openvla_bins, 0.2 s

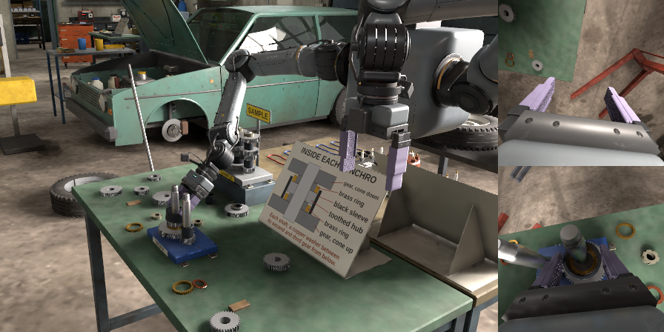R -219 128 1476, -62 77 -15, -55 -29 78, 69. L 204 11 817, -1 94 34, 56 29 -78, 94. Base. Camera 732, 1 -94 -34

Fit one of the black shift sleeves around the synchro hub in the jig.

126 129 128 128 128 128 161 128 128 128 128 128 128 255 128 128 128
